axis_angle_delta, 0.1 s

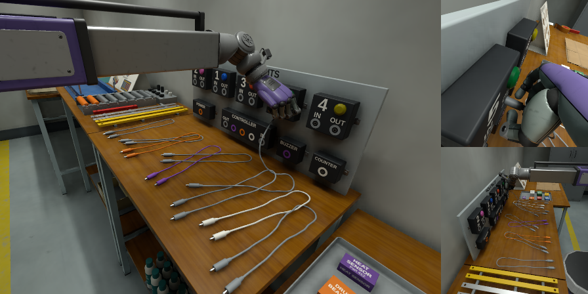R 873 -122 175, 42 -1 -91, -3 -100 0, 6, tips 17 30 104, 18 66 105, 6 36 85, -8 30 75, -18 31 68. Base. Camera 310 -461 390, 61 65 -46, 75 -66 6

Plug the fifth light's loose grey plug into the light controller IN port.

position: -1.9 0.0 1.0; rotation: -0.02 0.03 1.00 2.0; gripper: 0.6; thumb: 0.0 0.0 0.0; index: 0.0 0.0 0.0; middle: 0.0 0.1 0.1; ring: 0.0 0.1 0.3; little: 0.0 0.1 0.2
base: 0.0 0.0 0.0
